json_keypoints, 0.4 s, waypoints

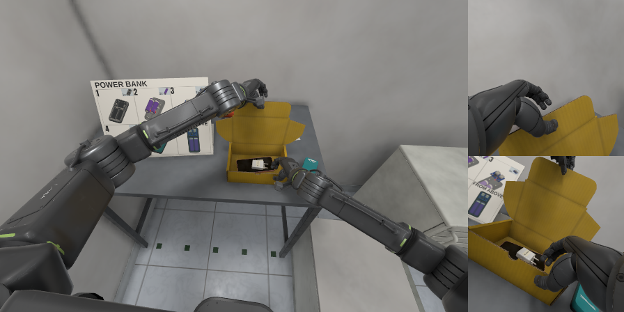R 548 -85 923, 24 34 -91, 96 6 28, 26, tips 13 20 104, 20 59 105, 5 59 105, -9 34 55, -18 33 50. L 683 -17 1117, 34 -49 -81, -91 4 -41, 27, tips 13 -20 104, 20 -59 105, 5 -59 105, -8 -34 55, -17 -32 50. Base. Head 7 50. Camera 131 9 1501, 63 8 -77, 12 -99 0
{"right": {"points": [519.5, -126.0, 1032.0, 526.3, -86.1, 916.7, 570.5, -83.6, 929.4], "thumb": [12.7, 20.3, 104.3], "index": [19.9, 59.2, 105.2], "middle": [5.0, 58.7, 105.1], "ring": [-8.7, 33.7, 55.2], "little": [-17.7, 32.8, 49.6]}, "left": {"points": [642.2, 41.8, 1214.1, 661.2, -15.7, 1107.8, 704.0, -17.8, 1127.0], "thumb": [12.9, -19.7, 103.6], "index": [19.8, -59.2, 104.9], "middle": [5.4, -59.3, 104.8], "ring": [-7.8, -33.9, 55.4], "little": [-17.4, -32.4, 50.1]}, "base": [0.0, 0.0, 0.000], "head": [0.119, 0.878]}

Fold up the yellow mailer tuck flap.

{"right": {"points": [519.2, -125.7, 1019.4, 527.6, -85.7, 904.6, 568.8, -83.4, 916.4], "thumb": [12.7, 21.3, 104.4], "index": [19.9, 57.1, 105.3], "middle": [5.0, 56.6, 105.3], "ring": [-8.1, 33.7, 54.7], "little": [-17.9, 32.8, 50.5]}, "left": {"points": [641.6, 40.9, 1201.8, 672.9, -17.1, 1101.0, 691.1, -18.0, 1109.2], "thumb": [15.8, -47.4, 94.5], "index": [18.4, -44.2, 101.4], "middle": [4.6, -45.5, 100.3], "ring": [-8.8, -33.9, 52.4], "little": [-17.5, -32.7, 47.6]}, "base": [-0.1, 0.0, 0.000]}
